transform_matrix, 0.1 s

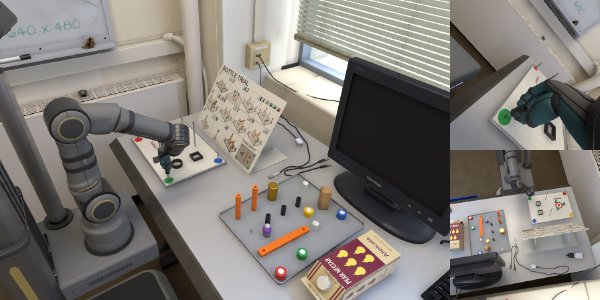R 313 113 811, 0 0 -100, 0 100 0, 9, tips 13 28 104, 20 50 105, 5 48 106. Base. Camera 16 -747 1541, 43 68 -60, 84 -54 -1
matrix: -1.000 0.004 -0.005 0.313 0.004 1.000 0.004 0.113 0.005 0.004 -1.000 0.811; gripper: 0.009; thumb: 0.013 0.028 0.104; index: 0.020 0.050 0.105; middle: 0.005 0.048 0.106
base: 0.000 0.000 0.000

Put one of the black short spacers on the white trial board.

matrix: -1.000 0.004 -0.003 0.314 0.004 1.000 0.004 0.113 0.003 0.004 -1.000 0.790; gripper: 0.000; thumb: 0.012 0.035 0.103; index: 0.019 0.047 0.104; middle: 0.005 0.044 0.104
